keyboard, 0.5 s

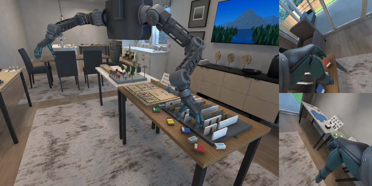R -700 160 1110, 0 100 0, -53 0 -85, 96, tips 15 -12 123, 21 106 124, 4 106 125, -13 107 122. L 239 389 595, -11 99 11, -77 -15 62, 80, tips 15 1 124, 24 -94 126, 6 -94 125, -10 -40 66. Base. Camera 1366, 1 37 93, 100 -2 0

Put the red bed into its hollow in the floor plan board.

L> d64 f11 s15 k5 q12 l6 x1
